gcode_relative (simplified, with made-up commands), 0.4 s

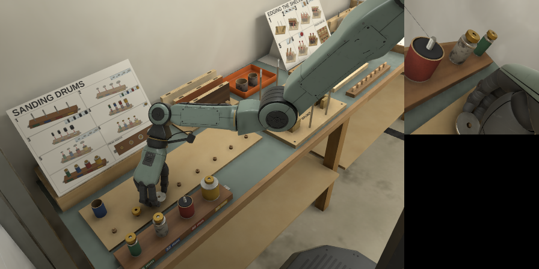R 510 425 28, 0 2 -100, -35 94 2, 35, tips 20 28 148, 31 82 150, 8 82 149, -13 48 76. Base. Camera -126 736 815, 60 -49 -63, -68 -72 -9

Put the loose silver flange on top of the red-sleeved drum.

G91 G1 X-0.6 Y-0.1 Z43.4 A0.0 B0.4 C-0.5 S20.0
M100 (middle) -0.4 -1.0 0.0
M100 (ring) 0.0 0.6 -3.8
